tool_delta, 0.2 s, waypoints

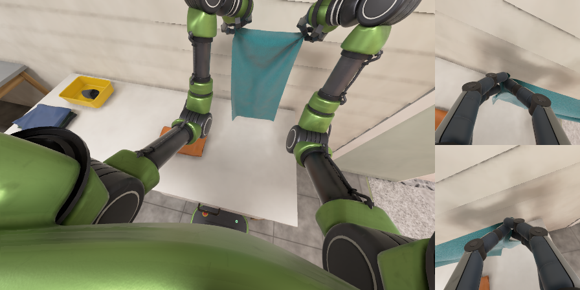R 301 248 569, 15 65 74, 91 20 -35, 0, tips 0 -4 146, 12 2 147, -12 11 146. L 72 248 616, 15 66 74, 98 -20 -3, 0, tips 0 3 145, 12 -9 148, -12 -18 145. Base. Camera 1611, 0 88 48, 100 0 0

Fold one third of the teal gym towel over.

R501500503500500500500t500510495i500492497m500493498 L501500503500500500500t500492496i500512496m500500500 B500500500
